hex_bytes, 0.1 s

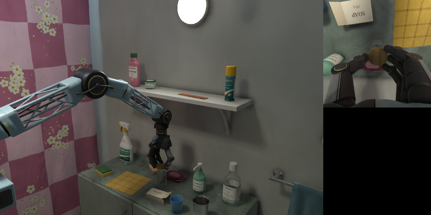R -4 677 1365, -1 100 -1, -77 0 64, 51, tips 0 -35 176, 30 26 178, 0 39 179, -30 26 177. Camera 805, 0 25 97, 100 1 0

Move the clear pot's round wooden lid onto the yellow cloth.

83184E7F9800800800C3E800800800800800800800800800800800800
